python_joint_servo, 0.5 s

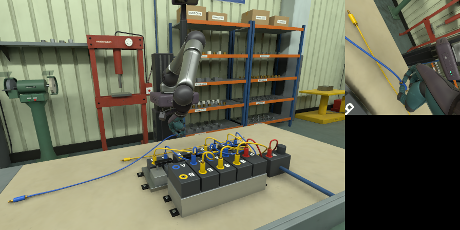R joints -3 60 -31 79 21 86 128, 470 -118 906, -1 34 -94, -97 -22 -7, 0, tips 18 40 106, 18 63 107, 6 45 63, -10 43 56, -22 41 51. Torso joints 744. Base. Camera 1193 -436 1212, -90 35 -25, 37 93 -3
arm.servo_j([-0.051, 1.045, -0.542, 1.380, 0.361, 1.496, 2.229])
arm.gripper.move(0.000)
arm.move_thumb(0.018, 0.040, 0.106)
arm.move_index(0.018, 0.063, 0.107)
arm.move_middle(0.006, 0.045, 0.063)
arm.move_ring(-0.010, 0.043, 0.056)
arm.move_little(-0.022, 0.041, 0.051)
torso.move(0.744)
base.move(0.000, 0.000, 0.000)

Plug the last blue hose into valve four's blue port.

arm.servo_j([-0.125, 0.979, -0.597, 1.392, 0.300, 1.467, 2.275])
arm.move_thumb(0.022, 0.066, 0.082)
arm.move_index(0.024, 0.033, 0.085)
arm.move_ring(-0.010, 0.042, 0.056)
arm.move_little(-0.021, 0.041, 0.051)
